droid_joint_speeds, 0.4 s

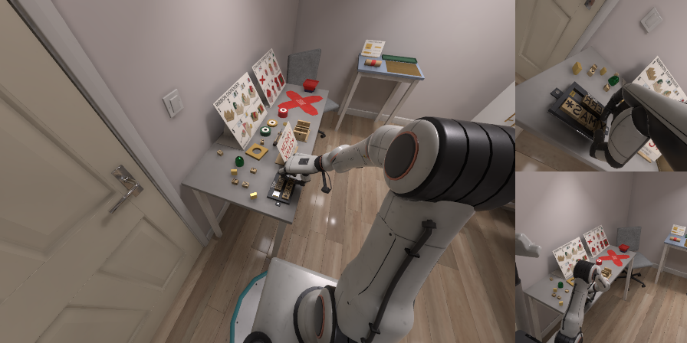R joints -4 21 119 53 53 -149, 551 192 29, 17 9 -98, 8 99 11, 11, tips 25 43 155, 25 88 157, 9 63 92, -14 60 82, -31 59 74. Torso joints 460. Base. Camera 14 182 722, 60 21 -77, 33 -95 0

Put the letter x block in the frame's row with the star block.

[-0.13, 0.01, -0.08, -0.20, -0.22, 0.36, 1.00, -0.002, 0.003, -0.002, 0.000, 0.000, 0.000, 0.000, 0.000, 0.000, 0.000, 0.000, 0.000, 0.000, 0.000, 0.000, 0.000, 0.000, 0.000, 0.000]
